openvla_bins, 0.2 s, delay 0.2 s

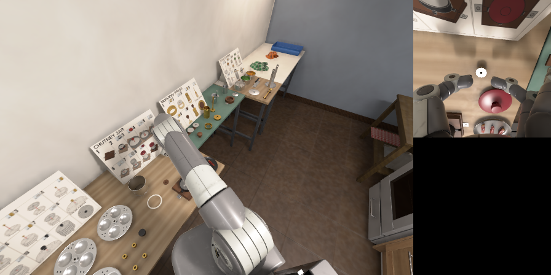R -244 94 1177, 0 68 73, 56 -61 56, 33, tips 0 -29 158, 30 125 156, 0 27 160, -30 123 159. Base. Camera 976, 0 -67 -74

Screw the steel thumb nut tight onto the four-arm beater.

128 132 133 128 128 128 58 128 128 128 128 128 128 128 130 128 128 128 128 128 128 128
